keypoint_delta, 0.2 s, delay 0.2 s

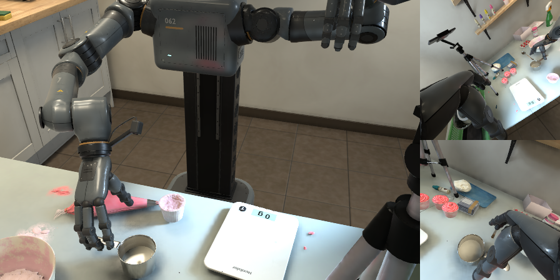R -187 548 542, 30 95 -6, -23 1 -97, 96, tips 17 -13 122, 29 106 123, 6 107 125, -18 107 121. L 243 219 726, 0 100 0, 28 0 96, 96, tips 17 13 122, 29 -106 123, 6 -107 125, -18 -107 121. Camera 670, 0 54 84, 100 0 0

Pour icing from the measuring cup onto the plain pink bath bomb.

R507533493509498496509496496i500500500m500500500r500500500 L500500500
